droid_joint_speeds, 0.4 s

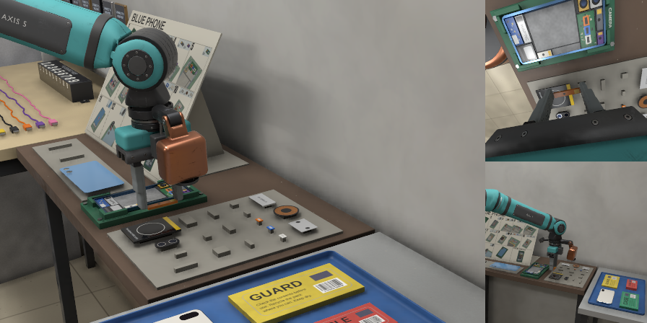R joints 53 3 108 0 69 53, 426 -486 53, 0 -1 -100, 96 -27 0, 50. Camera -235 -1386 504, 64 68 -34, 71 -70 -6

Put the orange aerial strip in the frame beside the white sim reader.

[-0.20, -0.06, 0.12, 0.00, -0.06, 0.20, 0.56]
